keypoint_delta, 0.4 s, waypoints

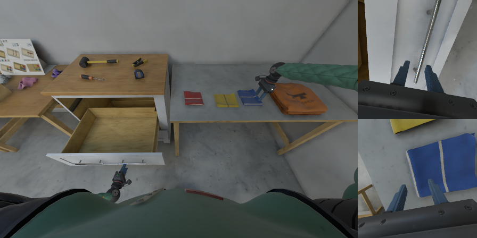R 593 611 670, -10 99 -7, -1 7 100, 50. L -418 967 257, -1 40 92, 0 92 -40, 36. Base. Head 0 53. Camera 1486, 0 80 60, 100 0 0

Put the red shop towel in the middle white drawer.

R494511495503500500504500500 L510412502499518487499513498 B500500500 E500500
